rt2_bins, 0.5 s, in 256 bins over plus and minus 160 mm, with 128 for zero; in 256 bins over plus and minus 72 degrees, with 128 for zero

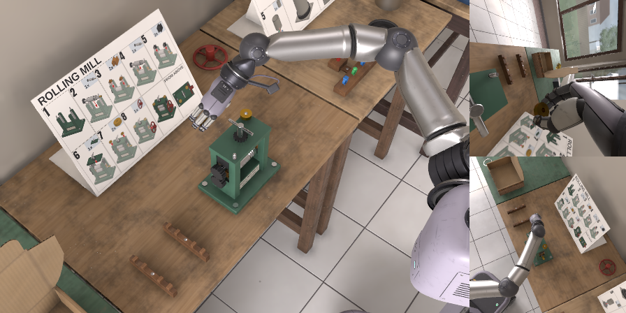R 611 -206 261, 45 -4 -89, 25 96 8, 24, tips 13 21 104, 18 57 106, 3 57 105, -10 51 102. Base. Camera 350 571 1241, 14 -57 -81, -97 -24 0

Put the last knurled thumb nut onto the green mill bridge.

0 102 136 121 129 145 157 230 128 128 128 128 128 128 128 128 128 128 128 128 128 128 128
